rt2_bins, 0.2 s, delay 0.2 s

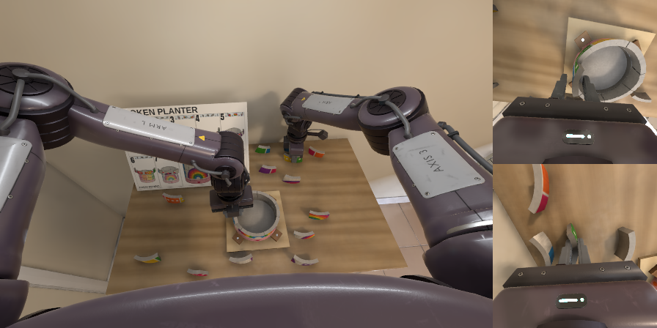R 605 -235 26, -2 -10 -99, -98 19 0, 10. L 369 14 93, -1 0 -100, 6 -100 0, 30. Base. Camera 128 -6 701, 56 -4 -82, -8 -100 0

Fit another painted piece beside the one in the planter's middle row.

0 128 128 135 128 128 128 255 128 128 134 128 128 128 185 128 128 128
